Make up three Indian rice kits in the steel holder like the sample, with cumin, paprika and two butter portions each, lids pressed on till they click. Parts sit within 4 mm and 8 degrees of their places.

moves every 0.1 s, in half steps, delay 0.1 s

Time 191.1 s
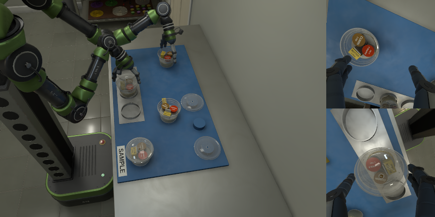C551 R456715474499600500402499517115t500434647i512567648m488567647e401704414 L512707521501600502544501410126t500573645i512428646m488428646e427686515

R499498497
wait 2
R499508497501500498500
R499516497
R499518497
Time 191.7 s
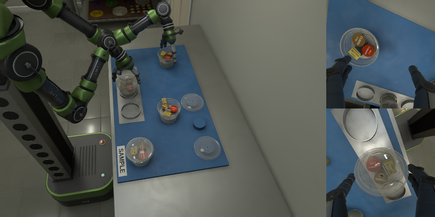C551 R456715474499600500402499518115t500434647i512567648m488567647e401704413 L512707521501600502544501410126t500573645i512428646m488428646e427686515

R499514497501500498500
hold
hold
hold
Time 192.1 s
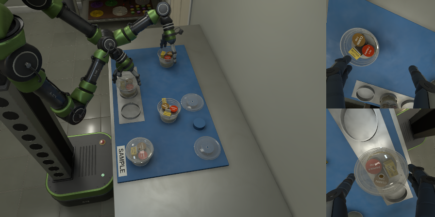C551 R456718474500600500402500517115t500434647i512567648m488567647e400704412 L512707521501600502544501410126t500573645i512428646m488428646e427686515

hold
Rt500505501i500496501m500496501
Rt500499500i500500501m500500501
Rt500498500i500502500m500502500
Rt500497500i500503500m500503500
Rt500497500i500503500m500503500
Rt500496500i500503500
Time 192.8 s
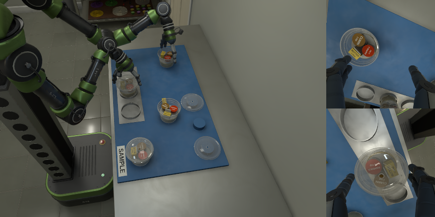C551 R456718474500600500402500518121t500431646i512570647m488570647e400704412 L512707521501600502544501410126t500573645i512428646m488428646e427686515

Rt500496500i500503500m500502500
Rt500496499
R498492499i500501499m500502499
R498482499i500501499
R496474498t500499500
R496474500
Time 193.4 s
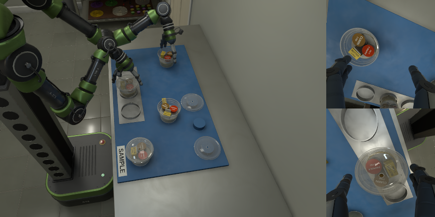C551 R456717474500600500402500517126t500426646i512573647m488573647e400704412 L512707521501600502544501410126t500573645i512428646m488428646e427686515

R496480500
hold
hold
R496496498
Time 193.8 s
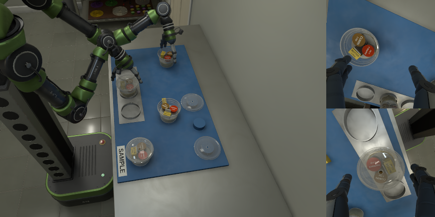C551 R456714474501600501402500518126t500425646i512574646m488574646e401704414 L512707521501600502544501410126t500573645i512428646m488428646e427686515

hold
hold
R498500499497500501500t500504500i500495500m500495500
R498502499t500512500i500488500m500488500
Ri500488500m500488500
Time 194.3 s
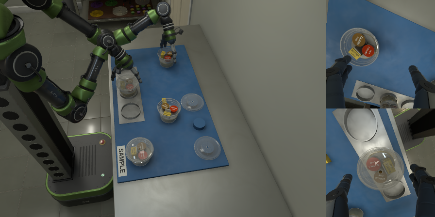C551 R456713474500600500402500518126t500427646i512571647m488571647e401704414 L512707521501600502544501410126t500573645i512428646m488428646e427686515

R498502499t500510499i500489500m500489500
R498502499t500510499i500489500m500489500
Rt500503500i500499500m500499500
Rt500504500i500496500m500496500
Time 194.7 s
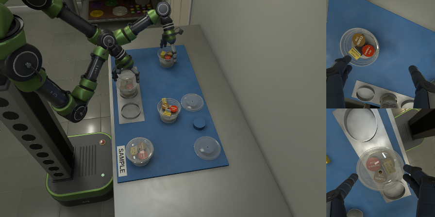C551 R456714474500600499402500518097t500442645i512556647m488556647e401704414 L512707521501600502544501410126t500573645i512428646m488428646e427686515

R499502497t500503500i500497500m500497500
R499506497t500503500i500498500m500498500
R499510497t500508500i500495500m500495500
R499514497t500501500i500499500m500499500
R498516499t500505500i500495500m500495500
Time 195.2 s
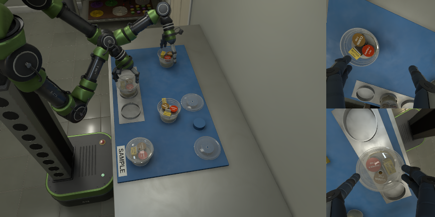C551 R456715474500600499402500518091t500445646i512554647m488554647e401704414 L512707521501600502544501410126t500573645i512428646m488428646e427686515

R498518499t500510500i500491500m500491500
R499522497500500500500t500512500i500490500m500489500
R499526497t500510501i500492501m500491501
R499528497t500507501i500494501m500494501
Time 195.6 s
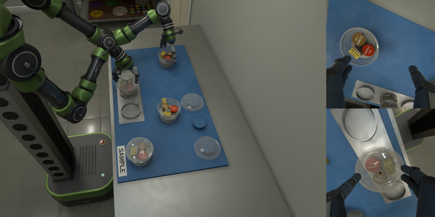C551 R456715474500600500402500518088t500447645i512552646m488552646e401704414 L512707521501600502544501410126t500573645i512428646m488428646e427686515

R499528497t500505501i500495501m500495501
Rt500504501i500496501m500496501
R499518497t500503501i500497501m500497501
R499508497t500502501
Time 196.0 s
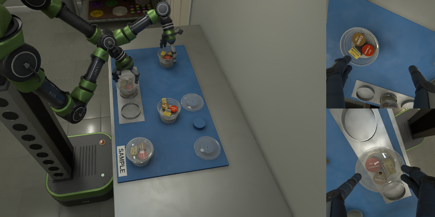C551 R456716474500600500402500518088t500448645i512553646m488552646e401704413 L512707521501600502544501410126t500573645i512428646m488428646e427686515

R499496497m500498501
R498486499i500498501
R498484499t500501500
R496482498m500499500
